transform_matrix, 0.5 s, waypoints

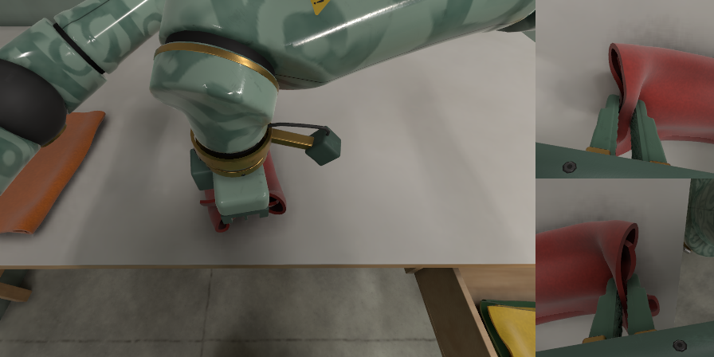R 406 33 869, 10 2 -99, -98 -19 -10, 7. L 623 71 869, -10 -2 -99, -98 -18 10, 13. Base. Head 0 54. Camera 234 0 1164, 58 0 -81, 0 -100 0
right matrix: 0.187 -0.977 0.103 0.406 -0.982 -0.186 0.016 0.033 0.004 -0.104 -0.995 0.869; gripper: 0.007
left matrix: 0.185 -0.978 -0.101 0.623 -0.983 -0.185 -0.016 0.071 -0.003 0.102 -0.995 0.869; gripper: 0.013
base: 0.000 0.000 0.000
head: -0.001 0.948

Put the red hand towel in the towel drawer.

right matrix: 0.466 -0.883 0.063 0.403 -0.885 -0.466 0.014 -0.030 0.017 -0.062 -0.998 0.897; gripper: 0.005
left matrix: 0.463 -0.885 -0.048 0.594 -0.886 -0.462 -0.035 0.071 0.009 0.059 -0.998 0.898; gripper: 0.006
head: -0.001 0.950
